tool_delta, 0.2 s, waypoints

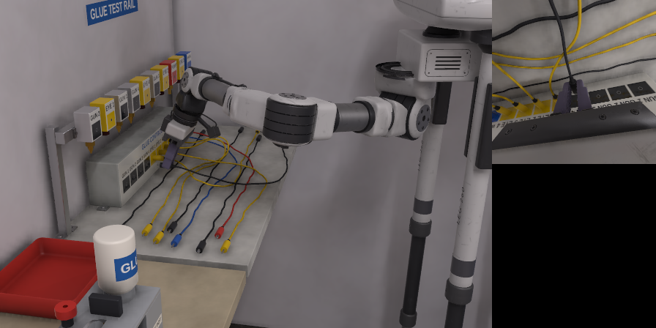R -197 520 1375, -37 93 7, -20 0 -98, 12. Base. Camera 573, 0 36 93, 100 1 0

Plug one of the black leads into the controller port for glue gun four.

R476500510500500500488 B500500500
